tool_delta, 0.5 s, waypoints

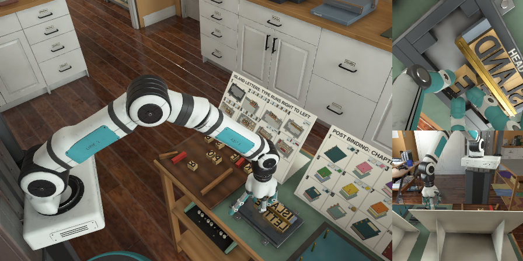R 172 990 676, 0 100 0, 65 0 -76, 22, tips 0 -18 147, 104 -34 136, 10 15 147, -12 17 147, -104 -34 137. Base. Camera 1057, -3 68 73, 100 5 0

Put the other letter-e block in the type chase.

R500499528500500509485t500504498i500500500m499497498r501497499l496499496 B500500500
